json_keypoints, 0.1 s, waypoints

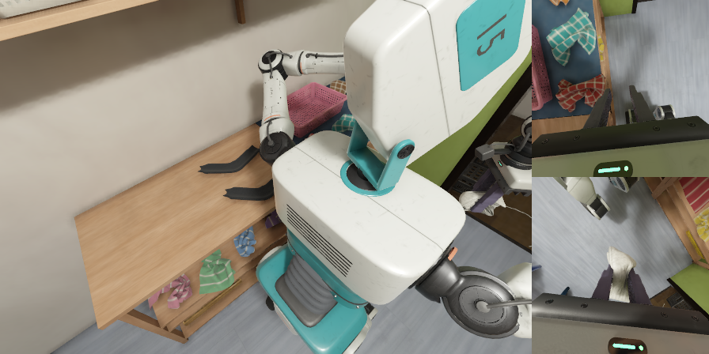R 400 -169 180, 0 0 -100, 76 64 0, 27. L 416 200 223, 26 0 -97, 0 -100 0, 40. Base. Camera -250 -135 773, 36 56 -75, 78 -62 -9
{"right": {"points": [400.0, -169.0, 300.4, 381.7, -184.6, 180.5, 417.8, -154.2, 180.4]}, "left": {"points": [385.3, 199.8, 339.0, 416.2, 169.8, 223.1, 415.9, 229.6, 223.0]}, "base": [0.0, 0.0, 0.000]}

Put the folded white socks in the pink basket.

{"right": {"points": [400.8, -168.5, 300.2, 382.6, -184.0, 180.3, 418.4, -153.8, 180.1]}, "left": {"points": [385.6, 199.7, 339.2, 416.4, 169.8, 223.3, 416.1, 229.5, 223.2]}, "base": [25.7, 0.0, 0.000]}
